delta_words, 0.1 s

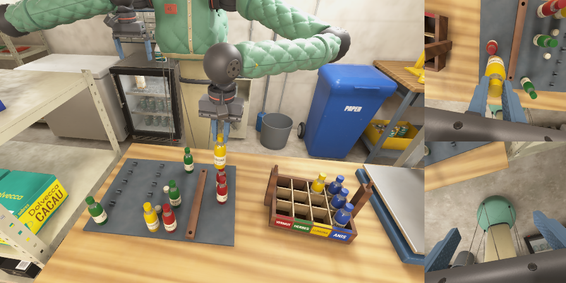R -309 244 856, 0 100 0, -98 0 18, 110. L 21 361 472, 0 100 0, -97 0 25, 20. Base. Camera 643, 0 62 78, 100 1 0

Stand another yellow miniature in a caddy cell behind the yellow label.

R right 0 L right 49 up 19 near 10 tipaway 0 close 20 B500500500
